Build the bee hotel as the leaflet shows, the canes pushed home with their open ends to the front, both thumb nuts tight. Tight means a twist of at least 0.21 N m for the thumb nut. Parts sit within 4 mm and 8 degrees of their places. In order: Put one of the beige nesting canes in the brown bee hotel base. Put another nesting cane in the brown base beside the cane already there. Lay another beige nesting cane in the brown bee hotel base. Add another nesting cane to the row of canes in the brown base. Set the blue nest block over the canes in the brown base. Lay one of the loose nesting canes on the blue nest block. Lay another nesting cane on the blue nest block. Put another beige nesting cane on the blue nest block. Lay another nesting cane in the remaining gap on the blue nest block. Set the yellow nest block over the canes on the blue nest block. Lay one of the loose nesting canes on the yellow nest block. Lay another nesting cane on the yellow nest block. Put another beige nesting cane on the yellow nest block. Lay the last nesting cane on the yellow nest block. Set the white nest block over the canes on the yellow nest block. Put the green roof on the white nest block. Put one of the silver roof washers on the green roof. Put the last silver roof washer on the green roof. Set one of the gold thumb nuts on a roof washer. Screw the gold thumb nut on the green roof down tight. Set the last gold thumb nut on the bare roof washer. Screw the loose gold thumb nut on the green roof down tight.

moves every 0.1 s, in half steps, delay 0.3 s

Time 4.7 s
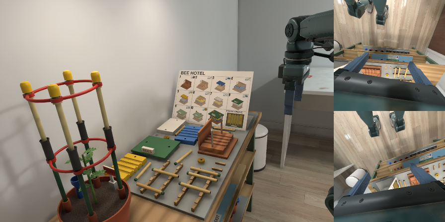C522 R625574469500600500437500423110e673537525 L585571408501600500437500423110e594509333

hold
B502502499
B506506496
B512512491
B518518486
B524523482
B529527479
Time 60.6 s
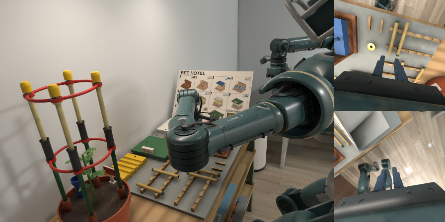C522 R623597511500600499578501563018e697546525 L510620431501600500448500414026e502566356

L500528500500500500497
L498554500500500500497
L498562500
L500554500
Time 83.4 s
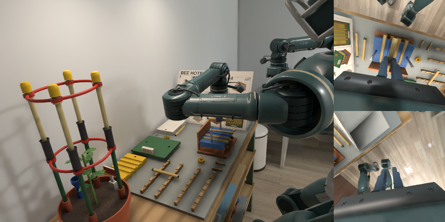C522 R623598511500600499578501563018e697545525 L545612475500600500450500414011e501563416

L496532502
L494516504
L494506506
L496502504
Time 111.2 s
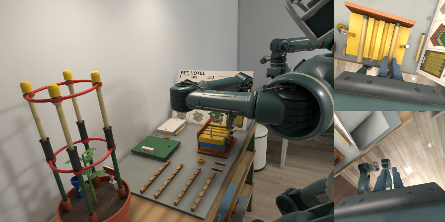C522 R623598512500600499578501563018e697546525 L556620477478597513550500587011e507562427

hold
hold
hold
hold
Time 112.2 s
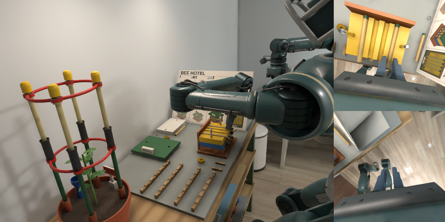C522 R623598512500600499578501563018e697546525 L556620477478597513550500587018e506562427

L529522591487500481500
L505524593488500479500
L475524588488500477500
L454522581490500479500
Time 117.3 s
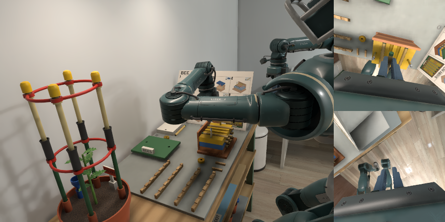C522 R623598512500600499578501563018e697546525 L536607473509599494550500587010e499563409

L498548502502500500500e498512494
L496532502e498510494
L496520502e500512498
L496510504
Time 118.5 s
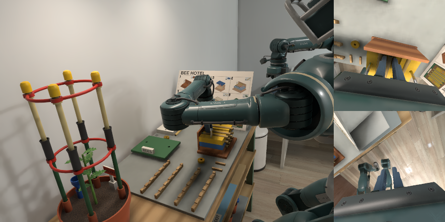C522 R623598512500600499578501563018e697546525 L534620474509599495550500587017e499568409

L496470502
L487446507500500502483
L462456525504496506500
L435490541505494510500
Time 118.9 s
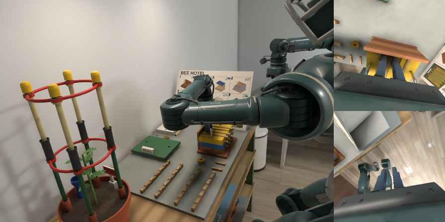C522 R623598512500600499578501563018e697546525 L534620474509599495550500587017e499568409

L418512550507494513500
L418524550507494515500
L420532550507494515500
L420532550507494515500
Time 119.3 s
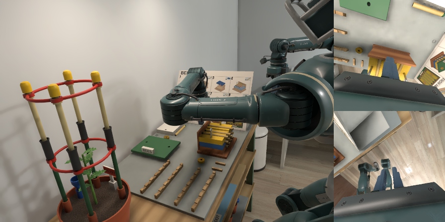C522 R623598512500600499578501563018e697546525 L524613480504600497548500588000e499564410

L418532552509494515500
L418530550509494515500
L428528545507496513500
L443524538505496510500
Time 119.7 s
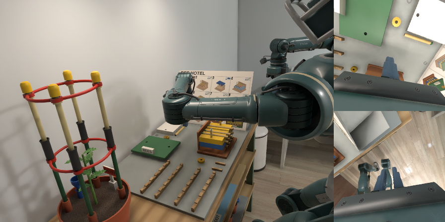C522 R623598512500600499578501563018e697546525 L507619491494600502544501590000e501566414

L466514521
hold
hold
L500500500
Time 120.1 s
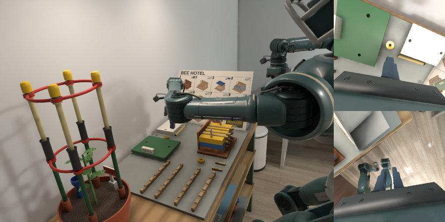C522 R623598512500600499578501563018e697546525 L493625499486599505540501592000e503568421

hold
B502495496
B506488489
B511479482
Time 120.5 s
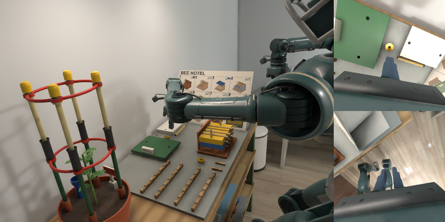C522 R623598512500600499578501563018e697546525 L492625499486599506540500591000e503568421

B514473477
B515470474
B514470475
B513474478
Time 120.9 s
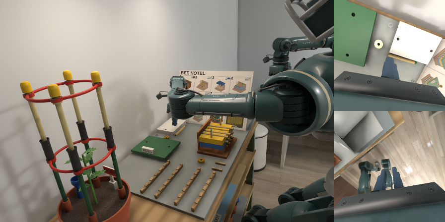C522 R630597518500600500580500560018e702546527 L498625510486599507544500590000e506568429

B510481484
B505490490
hold
hold
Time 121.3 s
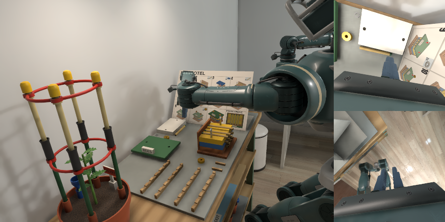C522 R644598530499600499584501554018e719546535 L513625532486599507550501586000e515568453

hold
hold
hold
hold
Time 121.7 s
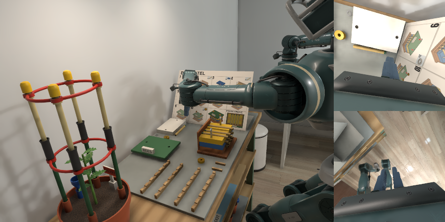C522 R645597530500600499585501553018e721546535 L514625533487599507551500586000e516568454

L502526504
L504552506502498500500
L504558504
L502544502
L502536502
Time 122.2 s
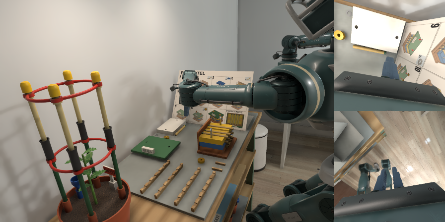C522 R645597530500600500585501553018e720546535 L514626533487599508551500586000e516569454

L500532500
L496522496
L493510489
L491502485
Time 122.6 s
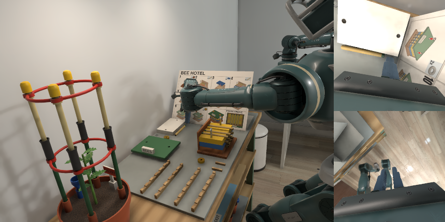C522 R645598530500600499585501553018e720546535 L514638534486599508550500587000e517575455

L491500483
L488500479
L486500477
L488500479
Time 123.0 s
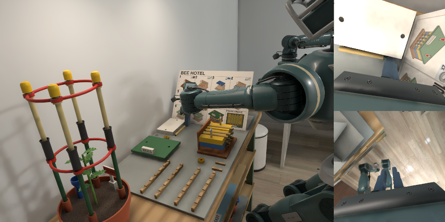C522 R645598530500600499585501553018e720546535 L513640532486599508550500587000e516575453

L491500485
L493500487
L495498490
L500490500
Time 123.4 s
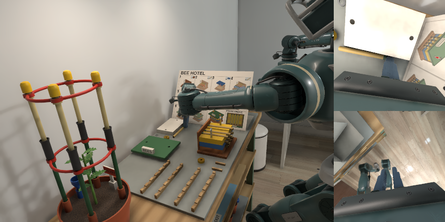C522 R645598530500600499585501553018e720546535 L511640528486599508550500587000e514575449

L505480508
L505472510
L504468506
L502480502
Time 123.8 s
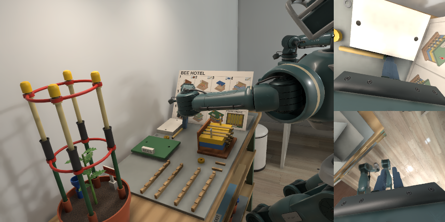C522 R645598530500600499585501553018e720546535 L510639526486599508550500587000e513575447

hold
L500500500
hold
L498496500500502500526
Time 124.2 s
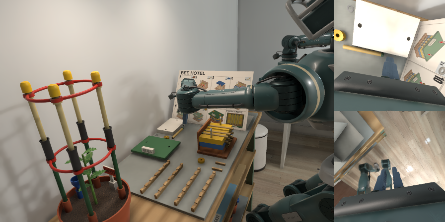C522 R645598530500600499585501553018e720546535 L511634527486599508550500587000e513572448

L494476494498510500500
L491458485496524500500
L484462473494550500500
L475480462490572499500
L471490456490582497500
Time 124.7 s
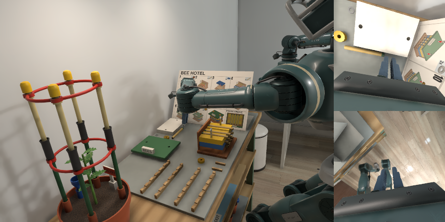C522 R645598530500600499585501553018e720546535 L510632527487599508553500585013e512571448

L471492454490584497500
L472492452490586499500
L471492454490586499500
L471492454488586499500
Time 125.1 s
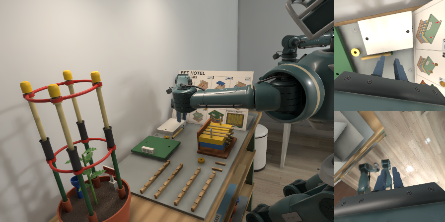C522 R645598530500600499585501553018e720546535 L506626520492599508585503553026e509569441

L469492454488584499500
L473494458490576497500
L477494466492562497500
L488496479496538500500
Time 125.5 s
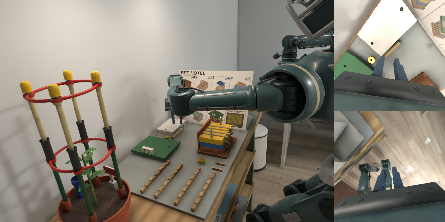C522 R645598530500600499585501553018e720546535 L500624510497600505600503493026e506568432

hold
hold
hold
L500528502500500500495
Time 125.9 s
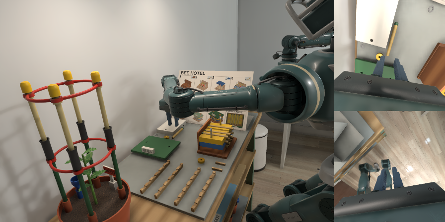C522 R645598530500600499585501553018e720546535 L495623502500600500587500451026e505567428

L498556502
L500564500
L500554502500502500500
L500544502e502508506
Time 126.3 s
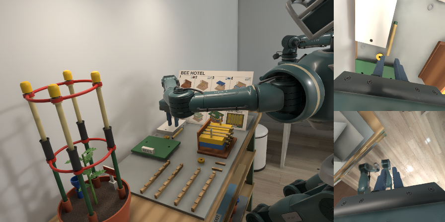C522 R645597530500600499585501553018e720546535 L495625502500600500587500450024e505568428

L500536500
L500522500
L500512500
L500506500
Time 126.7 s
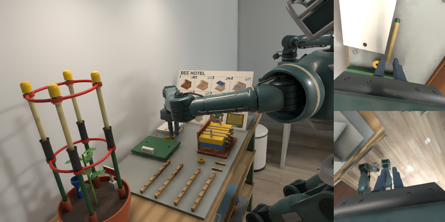C522 R645598530500600499585501553018e720547535 L495637503500600500586500449021e506572429

hold
hold
L500500500500500500479
hold
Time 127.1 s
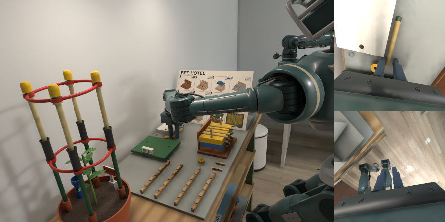C522 R645597530500600499585501553018e720547535 L495640503500600500586500449021e506572429

hold
hold
hold
hold
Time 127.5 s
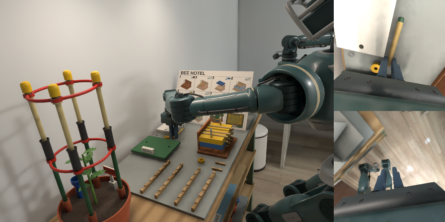C522 R645598530500600499585501553018e720547535 L495640503500600500586500449011e506572429

L500464500
L502428498
L515406491500496500500
L530408480500486500500
L555426468500460500500
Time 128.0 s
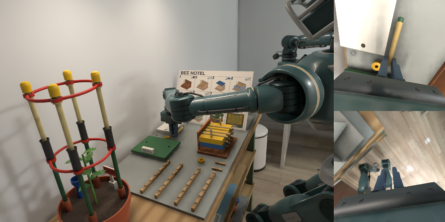C522 R645598530500600499585501553018e720547535 L495635503500600500586500449011e506572429

L574448456500436498500
L588468449500426498500
L592478447500426498500
L595482445500426498500
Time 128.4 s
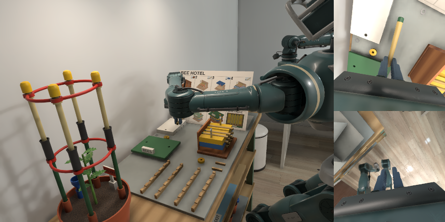C522 R645598530500600499585501553018e720547535 L504618498499600501594501467011e504565424

L595484445500428496500
L597484445500428496500e501486482
L595484445500428498500
L594482447500428498500
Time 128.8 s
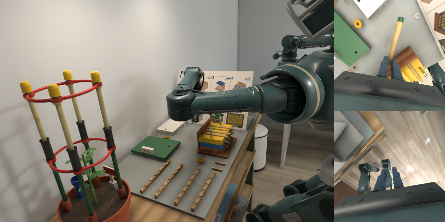C522 R645598530500600499585501553018e720547535 L526612486499600501597500526011e504564414

L592484447500428498500
L586484452498436496500
L571488459498446496500
L542494477498468498500
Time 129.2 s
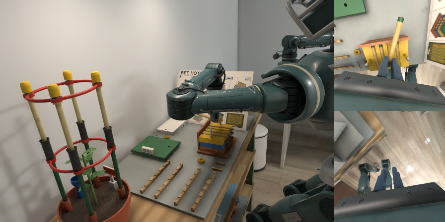C522 R645598530500600499585501553018e720546535 L543609476499600501575500566011e504561412

hold
hold
L500500500
L500504500
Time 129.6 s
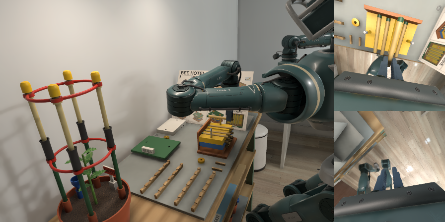C522 R645598530500600499585501553018e720546535 L555607469500600500551500586011e504560415

L500526502502500500500
L500548504
L498554504
L498548502
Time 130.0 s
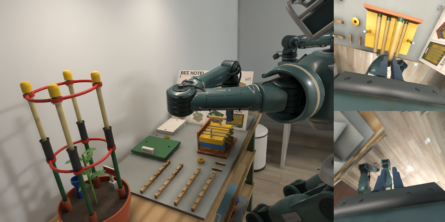C522 R645598530500600499585501553018e720546535 L555608470500600500551500586011e504560416

L498534502
L496518504
L494508506
L494504504
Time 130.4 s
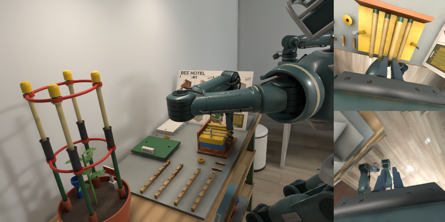C522 R645598530500600499585501553018e720546535 L555618470500600500550500586011e504564415

hold
L498500500500500500510
L500500500500500500507
hold
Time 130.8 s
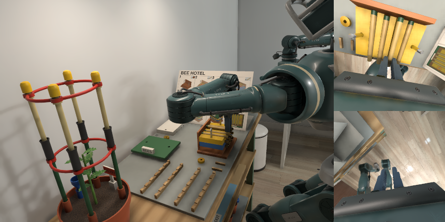C522 R645598530500600499585501553018e720546535 L554620471500600500550500586011e504566415

hold
hold
hold
L500488500
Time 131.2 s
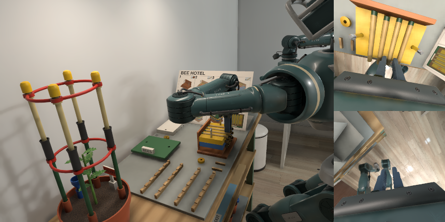C522 R645598530500600499585501553018e720546535 L553620471500600500550500586018e504566415

L502480498498500498500
L511482487491500485500e499490488
L522492472482500473500e498496478
L529500464479498464500e502504476
L529508466479500464500
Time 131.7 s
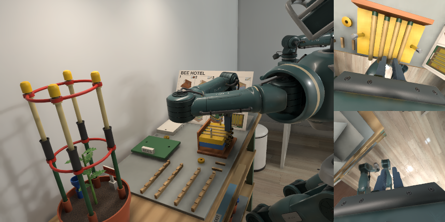C522 R645598530500600499585501553018e720546535 L554618471500600500550500586018e504565415

L516514481486500477500
L500520494
L492514503
L492506505
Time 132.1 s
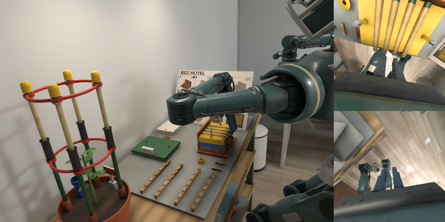C522 R645598530500600499585501553018e720546535 L559618464523596487550500587018e504565410

L494502506
L494500504
hold
hold
